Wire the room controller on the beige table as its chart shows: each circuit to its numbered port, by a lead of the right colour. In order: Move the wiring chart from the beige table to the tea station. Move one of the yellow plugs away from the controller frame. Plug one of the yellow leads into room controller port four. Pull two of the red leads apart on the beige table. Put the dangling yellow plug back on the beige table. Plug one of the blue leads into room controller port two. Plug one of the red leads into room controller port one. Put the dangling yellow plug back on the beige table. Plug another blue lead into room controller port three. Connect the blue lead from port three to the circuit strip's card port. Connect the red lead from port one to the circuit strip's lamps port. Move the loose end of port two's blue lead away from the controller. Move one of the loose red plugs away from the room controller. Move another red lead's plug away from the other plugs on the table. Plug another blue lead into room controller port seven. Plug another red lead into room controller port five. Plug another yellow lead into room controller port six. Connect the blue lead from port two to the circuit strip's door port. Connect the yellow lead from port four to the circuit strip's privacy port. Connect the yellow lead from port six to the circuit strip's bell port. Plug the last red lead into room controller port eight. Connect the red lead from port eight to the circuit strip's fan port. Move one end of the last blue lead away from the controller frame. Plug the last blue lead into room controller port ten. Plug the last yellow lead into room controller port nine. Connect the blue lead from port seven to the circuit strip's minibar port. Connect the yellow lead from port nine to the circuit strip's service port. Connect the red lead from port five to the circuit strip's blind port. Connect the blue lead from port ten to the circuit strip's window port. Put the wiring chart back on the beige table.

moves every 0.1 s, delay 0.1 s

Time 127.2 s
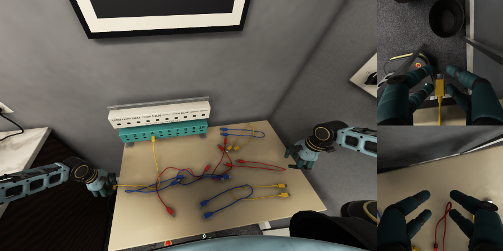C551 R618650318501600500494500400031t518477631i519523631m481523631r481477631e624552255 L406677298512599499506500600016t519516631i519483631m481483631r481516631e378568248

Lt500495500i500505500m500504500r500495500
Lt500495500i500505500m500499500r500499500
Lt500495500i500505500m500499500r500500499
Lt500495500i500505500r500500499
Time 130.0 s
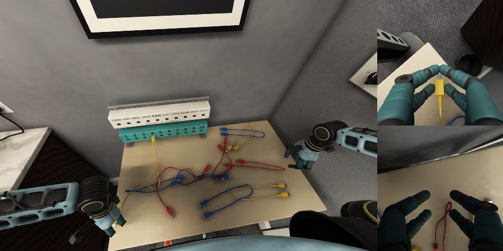C551 R617650318501600500494500400031t518477631i519523631m481523631r481477631e624552255 L432654257487596476411500546000t519505631i519492630m481485631r481514631e376567245

L514515480494479502500
L511515485495484501500t500499499
L508512489496488501500
L505507493498493500500
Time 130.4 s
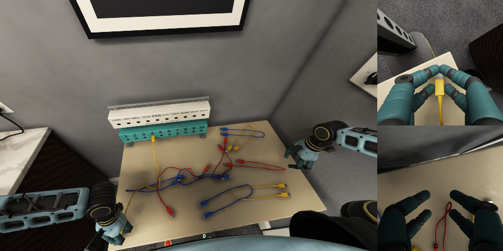C551 R617650318501600500494500400031t518477631i519523631m481523631r481477631e624552255 L437659251491594467403500526000t519506630i519493630m481485631r481514631e378571248

L502503496
hold
hold
hold
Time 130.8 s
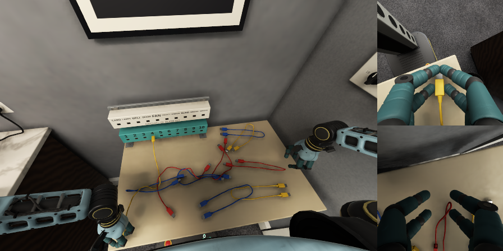C551 R617650318501600500494500400031t518477631i519523631m481523631r481477631e624552255 L438660250492594466403500523000t519506630i519493630m481485631r481514631e378571248

Lt500497500
hold
Lt500497499
hold
L499502499t500501499i500501499m500502499r500498499
L499505499t500509500i500493500m500498500r500503500
Lt500515500i500487500m500494500r500507500
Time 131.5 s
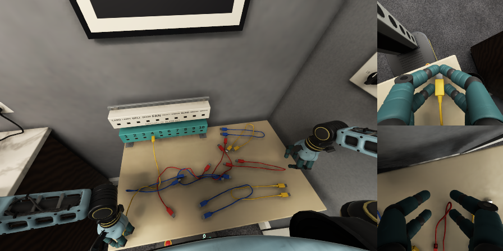C551 R617650318501600500494500400031t518477631i519523631m481523631r481477631e624552255 L437660250492594466403500523000t519506630i519492630m481485631r481514631e379572248

L500503500t500514501i500487501r500507500
L500501500501500500500
Lt500503500
L499499499
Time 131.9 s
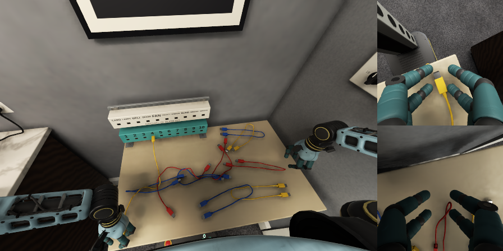C551 R617650318501600500494500400031t518477631i519523631m481523631r481477631e624552255 L438661251492594467403500523026t519521631i519479631m481479631r481521631e379572248

L499498499
L499492499
L500484499
L500475499
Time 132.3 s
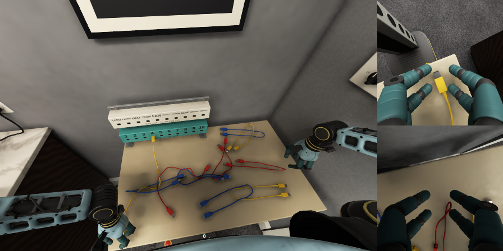C551 R617650318501600500494500400031t518477631i519523631m481523631r481477631e624552255 L437660251492594467403500523027t519521631i519479631m481479631r481522631e378571247

L500469499
L499474499
hold
hold
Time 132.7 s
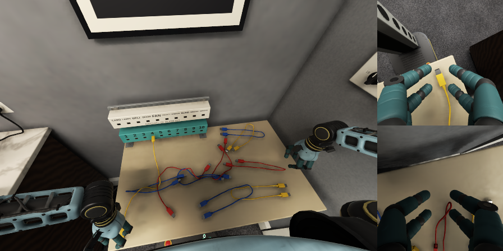C551 R617650318501600500494500400031t518477631i519523631m481523631r481477631e624552255 L437651251492594467403500523027t519521631i519479631m481479631r481522631e376568244

hold
hold
R493491496500500502500t500502500i500498500m500497500r500502500 L507497507502505499500
R485481492500499504500t500506499i500491498m500491498r500508498 L515493516504510499500
